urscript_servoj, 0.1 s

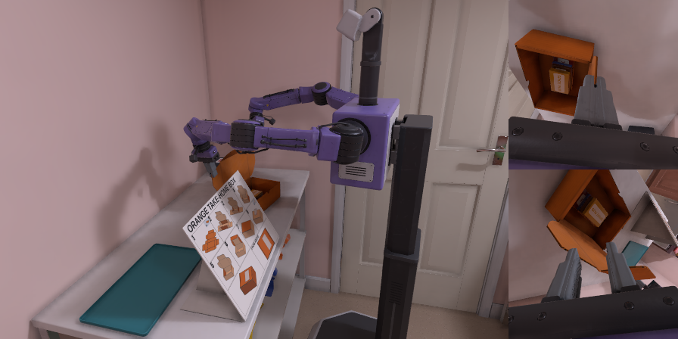R joints 107 33 54 56 10 -102 -13, 595 -197 245, -24 60 -76, -72 41 56, 34. L joints 97 24 74 56 -31 -95 -35, 626 131 195, -9 -28 -95, 100 -5 -8, 2. Torso joints 837. Base. Camera -133 1180 671, 45 -83 -34, -89 -46 -4
servoj([1.8738, 0.5712, 0.9370, 0.9689, 0.1729, -1.7847, -0.2210]) # right
rq_move(163) # right
servoj([1.6990, 0.4149, 1.2876, 0.9851, -0.5430, -1.6575, -0.6175]) # left
rq_move(250) # left
set_torso([0.837])
set_base([0.000, 0.000, 0.0000])

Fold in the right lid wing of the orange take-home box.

servoj([1.8992, 0.5565, 0.9368, 0.9893, 0.0615, -1.7579, -0.3469]) # right
servoj([1.6962, 0.4141, 1.2889, 0.9810, -0.5396, -1.6595, -0.6206]) # left
rq_move(255) # left
set_base([0.000, 0.000, 0.0003])
